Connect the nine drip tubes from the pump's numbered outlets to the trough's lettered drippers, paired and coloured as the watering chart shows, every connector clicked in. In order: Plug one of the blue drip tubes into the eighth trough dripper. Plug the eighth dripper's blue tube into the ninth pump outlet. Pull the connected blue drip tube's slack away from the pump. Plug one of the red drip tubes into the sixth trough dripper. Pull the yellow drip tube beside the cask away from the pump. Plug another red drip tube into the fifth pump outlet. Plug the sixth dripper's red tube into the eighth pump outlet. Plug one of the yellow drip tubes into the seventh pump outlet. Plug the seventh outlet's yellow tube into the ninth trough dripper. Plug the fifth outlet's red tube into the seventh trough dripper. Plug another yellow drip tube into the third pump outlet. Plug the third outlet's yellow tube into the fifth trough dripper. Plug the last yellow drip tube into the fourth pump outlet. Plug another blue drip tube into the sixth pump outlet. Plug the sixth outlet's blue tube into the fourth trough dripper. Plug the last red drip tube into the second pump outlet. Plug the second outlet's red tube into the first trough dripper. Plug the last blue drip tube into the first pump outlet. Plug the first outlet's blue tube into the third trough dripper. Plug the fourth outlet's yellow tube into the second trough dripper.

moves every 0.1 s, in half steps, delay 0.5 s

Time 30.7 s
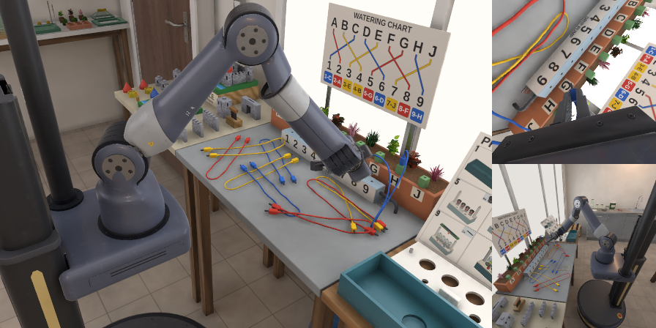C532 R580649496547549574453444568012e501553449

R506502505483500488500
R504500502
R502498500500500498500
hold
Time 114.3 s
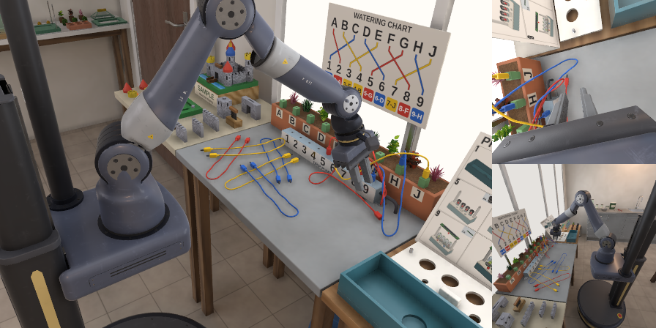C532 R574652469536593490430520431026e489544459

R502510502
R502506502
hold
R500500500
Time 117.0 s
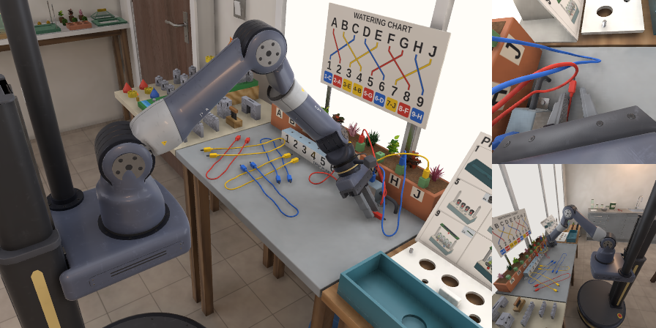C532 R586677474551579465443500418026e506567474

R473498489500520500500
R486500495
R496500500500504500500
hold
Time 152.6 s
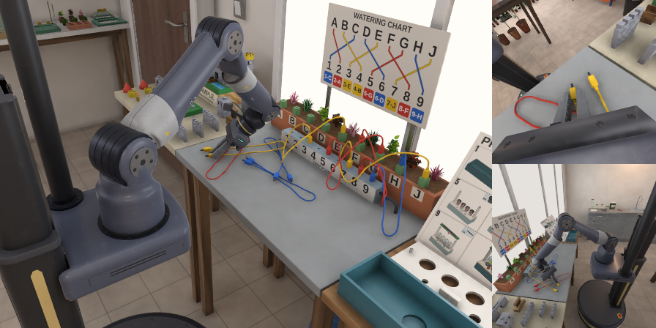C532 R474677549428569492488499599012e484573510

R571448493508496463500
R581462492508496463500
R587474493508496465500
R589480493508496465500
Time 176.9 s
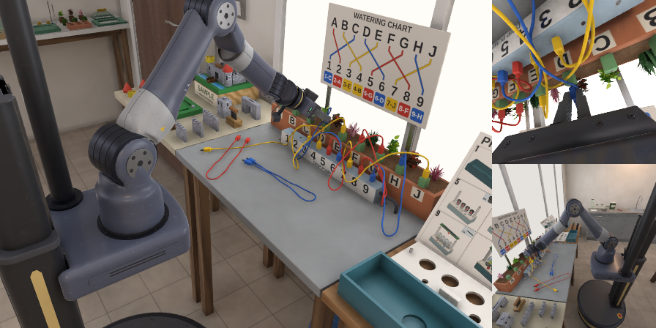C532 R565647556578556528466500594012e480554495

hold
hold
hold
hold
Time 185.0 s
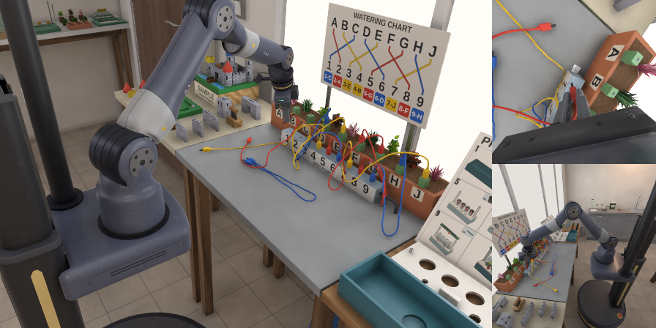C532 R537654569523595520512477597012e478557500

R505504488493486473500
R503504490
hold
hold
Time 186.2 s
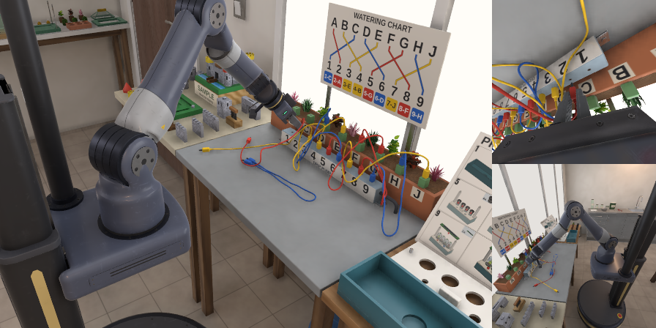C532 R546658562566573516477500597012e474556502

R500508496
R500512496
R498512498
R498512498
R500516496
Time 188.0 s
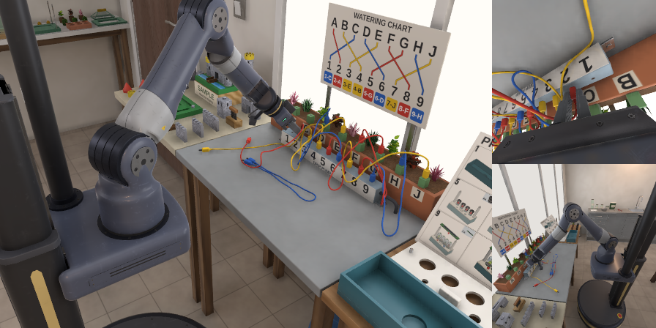C532 R546663561567572517476500597014e475558504

R494494495
R490488495
R482480494
R477476492
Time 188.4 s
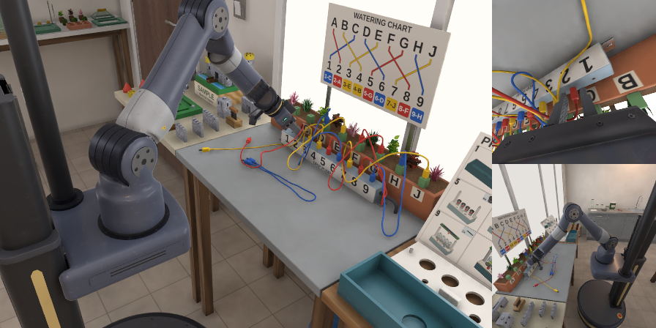C532 R546663561567573516476500597026e475558504

R471468491
R467468491502502504500
R469468491504512519500
R469470489508524537500
R467474491514530546500
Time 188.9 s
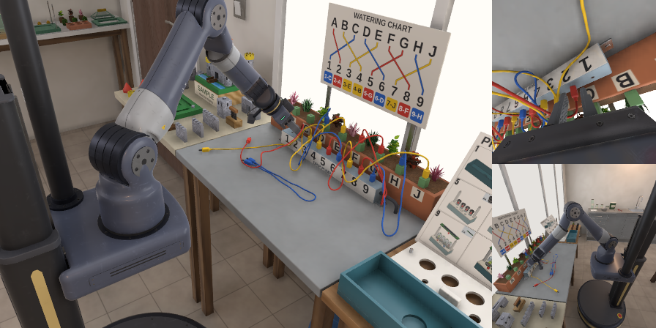C532 R544661561567573516476500597026e473556503

R463472492517532550500
R458474494519532550500
R457478492521532550500
R454482493523532549500
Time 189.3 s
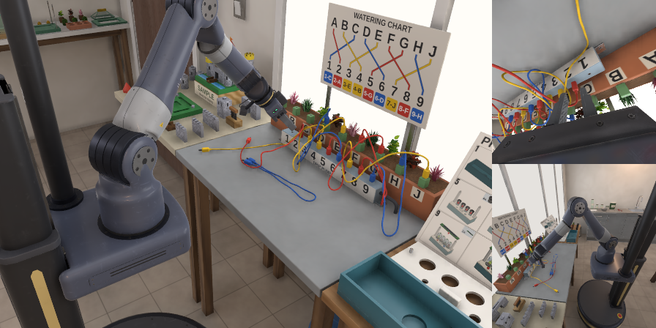C532 R538654559563576515480497598026e469550499

R456488494524534545500
R454494493526536543500
R452502493528538543500
R454506495528540539500
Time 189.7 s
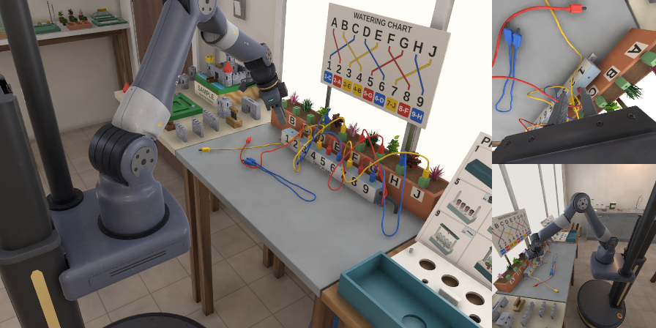C532 R530649557536592513507483598026e469546493

R456510496526542537500
R454516495527544535500
R458518498527544531500
R458520500527548527500
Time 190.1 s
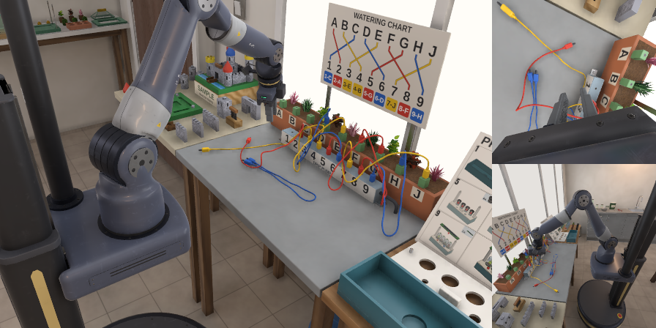C532 R520646556508596525539474588026e470543488

R460522500526550525500
R462522498522550524500
R468520499520550522500
R476518500516550518500
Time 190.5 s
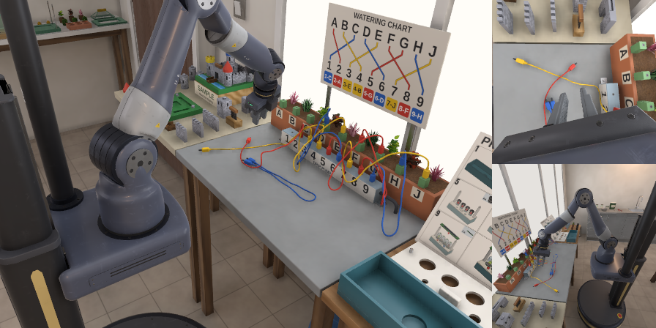C532 R510649556492589545571473565026e471541483

R482516498515550516500
R486514499513550515500
R492512499509546515500
R496510500507538513500
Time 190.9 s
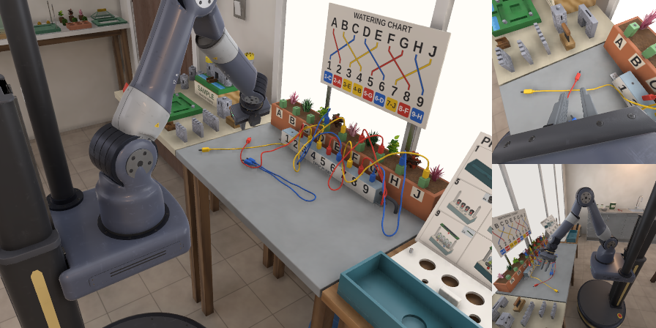C532 R502653556495579562592479534026e470540483

R500506498505526507500
R500502498504516504500
R500498498502508502500
hold
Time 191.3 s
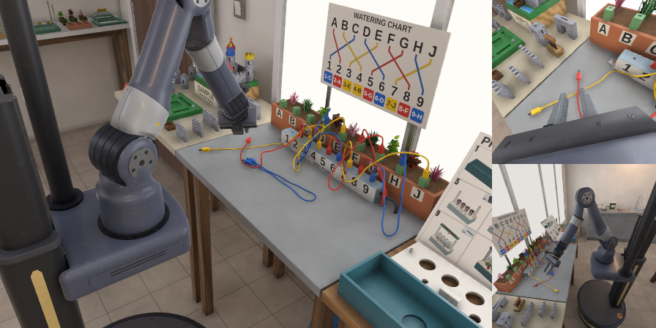C532 R497658556512571570599492491026e467541486

hold
hold
hold
hold
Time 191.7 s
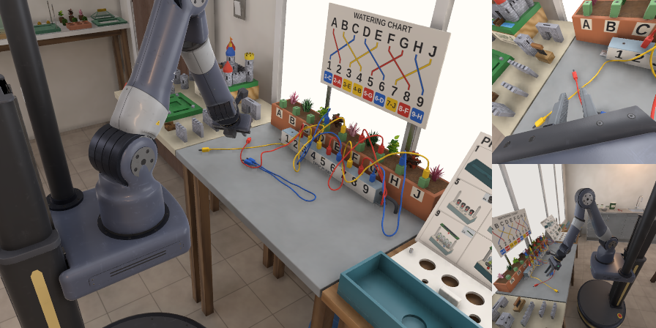C532 R496660556522569569595500470026e465541489

R500498500
hold
R500500500
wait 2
R503502506
R508508517
R513516531500498500500
R518524544
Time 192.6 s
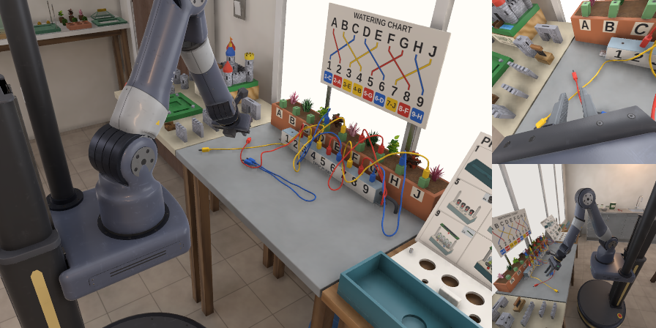C532 R496660556522569569595500469026e465541489

R521532552500498500500
R521536554500496500500
R519540546
R515542534500498500500
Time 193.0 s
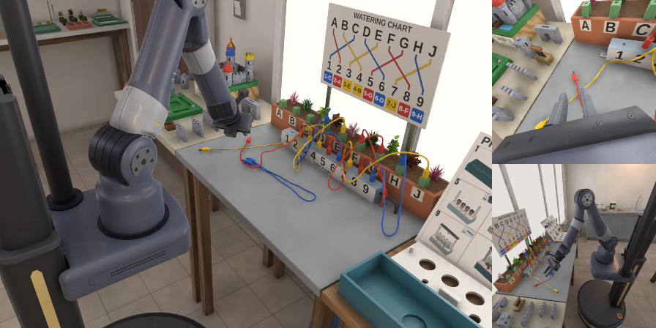C532 R497661558522569569595500469026e466543490

R506536517
R503528506
R502518500
R500510498
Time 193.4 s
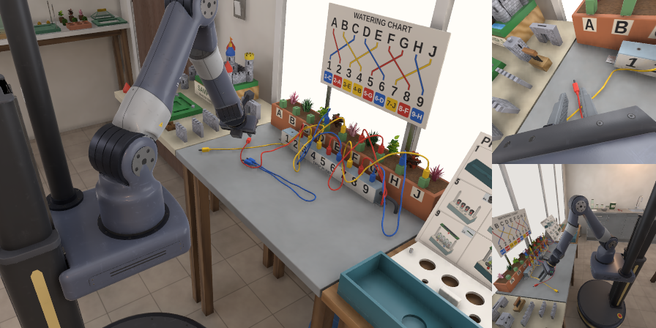C532 R501667569521569569596500471026e470550499

hold
hold
hold
R500500498500498500474
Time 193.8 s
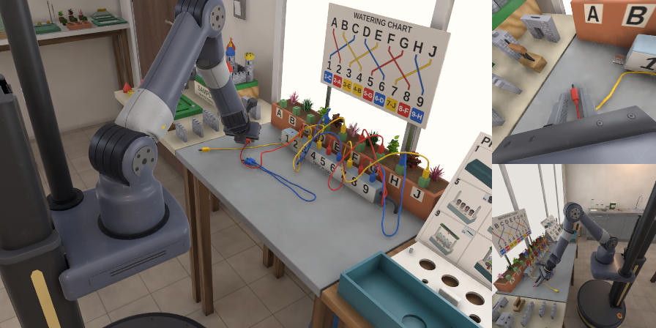C532 R504676575520570569596500472026e473558505

hold
hold
hold
hold
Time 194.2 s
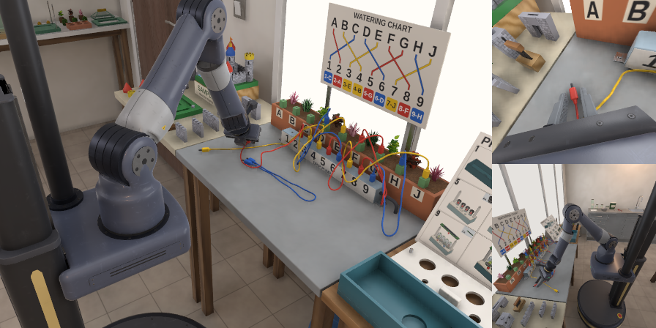C532 R504677575520569569596500472026e474559506

hold
hold
hold
R495490491500494498500
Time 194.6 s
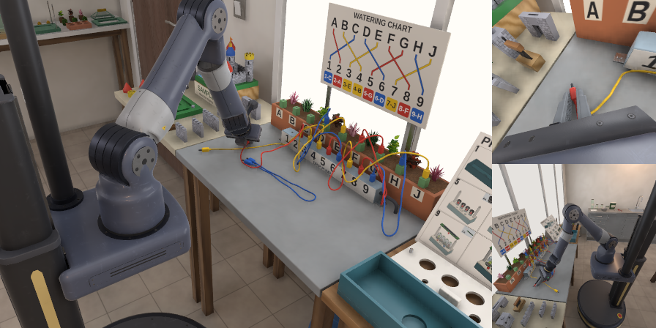C532 R504677575520569569596500473012e474559505

R492478481501486494500
R489458467500470484500
R486444454498454476500
R485430446499446472500
R483424444497446472500
R483416444495446469500
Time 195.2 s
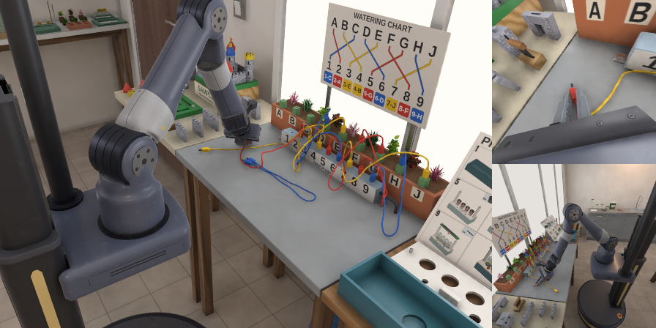C532 R503676574518569570597498476012e474559505

R485416446495448469500
R491412451493448467500
R498410462491450465500
R515414487489452465500
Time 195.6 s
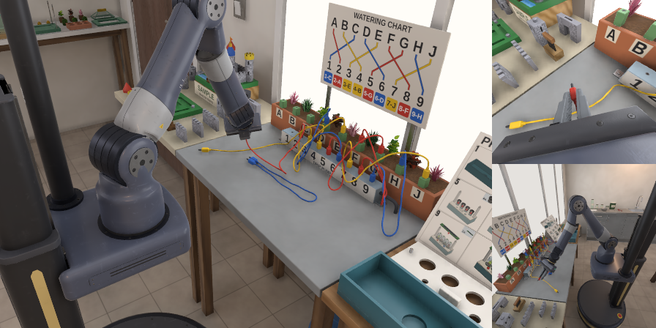C532 R501665565509568573598483504012e474549494

R533422515487454465500
R548442545486454460500
R556464568486456458500
R558484580486458456500
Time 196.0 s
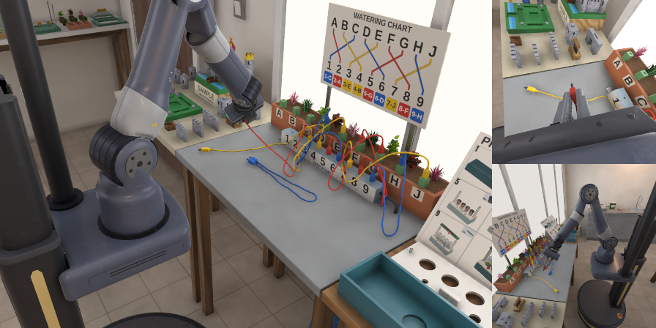C532 R498644553495571571578459546012e466537478

R558494582486458456500
R555502578486462456500
R554508580485464452500
R552514580485468450500
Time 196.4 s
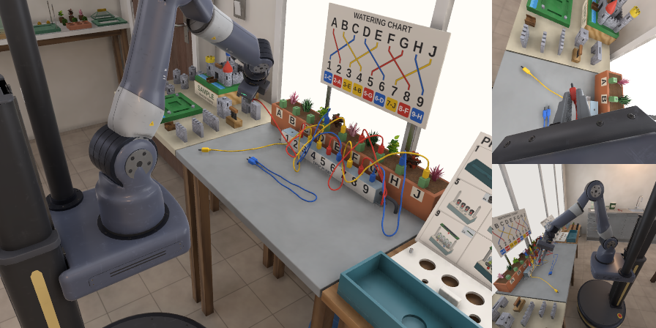C532 R505630558494579561543447573012e461533473

R551518577487468450500
R545524571487470448500
R540530560485472446500
R531530547485476446500
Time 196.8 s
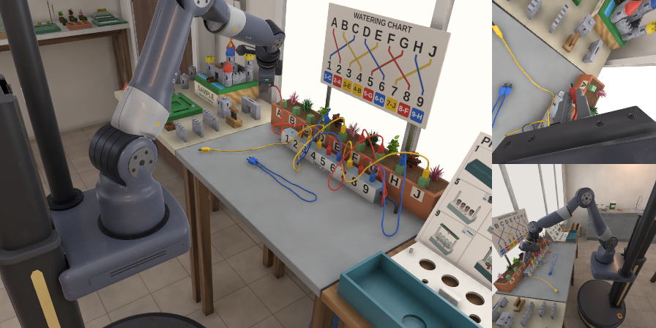C532 R518629577504586551500449586012e468541486

R524528537487478446500
R516526526489480449500
R510520517490484457500
R505512509494490475500
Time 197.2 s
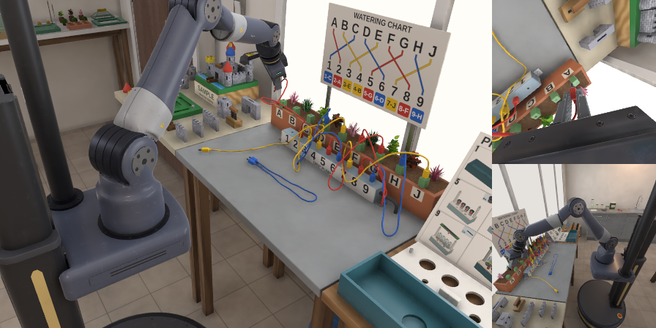C532 R529634593526586544463467587012e471552500

R502506502499496492500
hold
hold
hold
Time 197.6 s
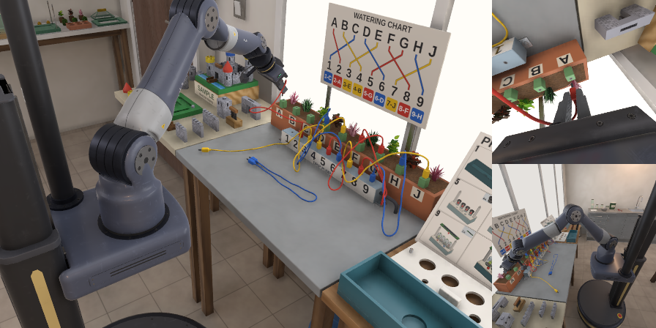C532 R534641601551575542442494581012e469559509

hold
hold
R498498496
hold
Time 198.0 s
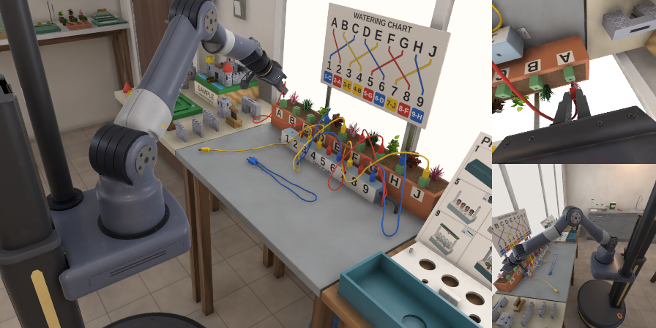C532 R535642603555572542439500579012e468561511

hold
hold
R500502496
R501508494
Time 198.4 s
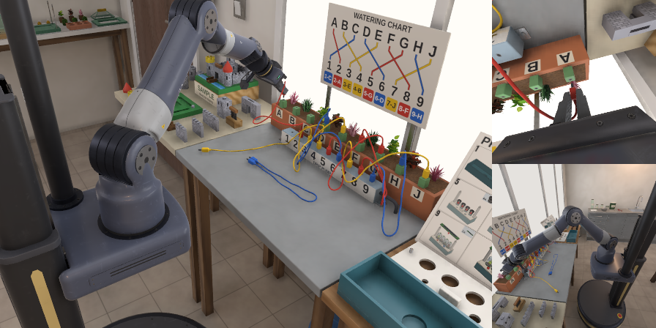C532 R534642603555572542439500579012e468561511

R501510494
R498510496
R498514496
R498518496
R500524496
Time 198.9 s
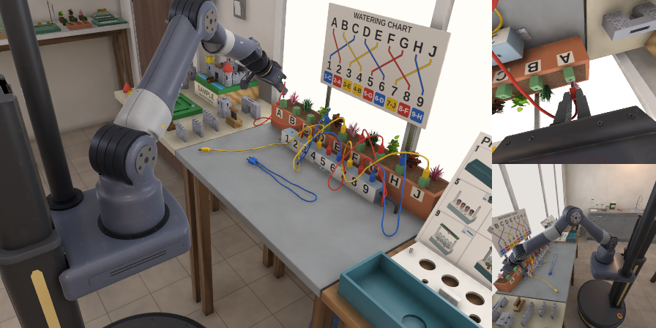C532 R534643602555572542439500579012e468561511

R500528496
R500526496
hold
hold
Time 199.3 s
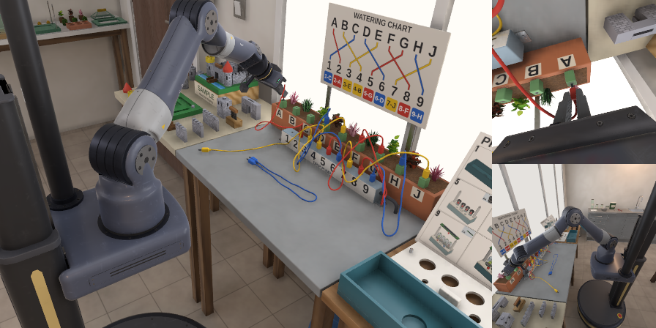C532 R534645602555572543439499579012e469562511

R500508496
R498502496498500502514
R498500496
hold
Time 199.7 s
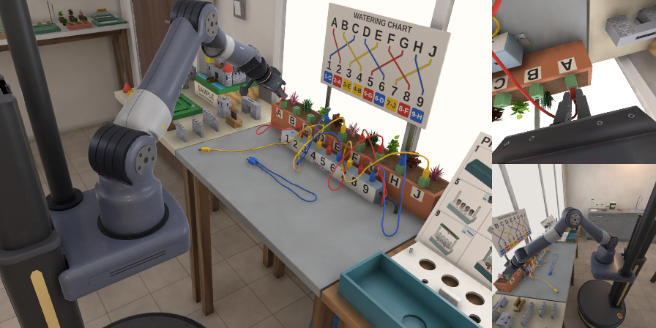C532 R534647602556571543439499579012e469563512

hold
hold
hold
hold
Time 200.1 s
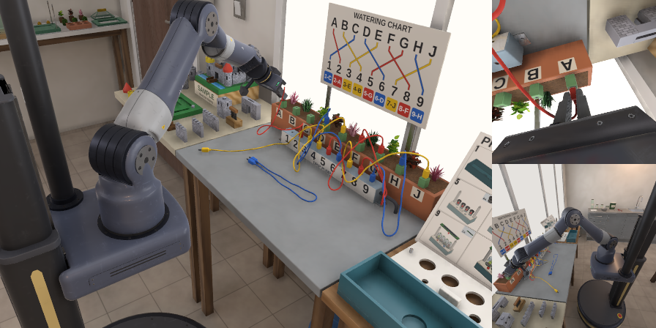C532 R534647602555571543439500579014e469563512

hold
hold
R493488491
R484478482500502502500
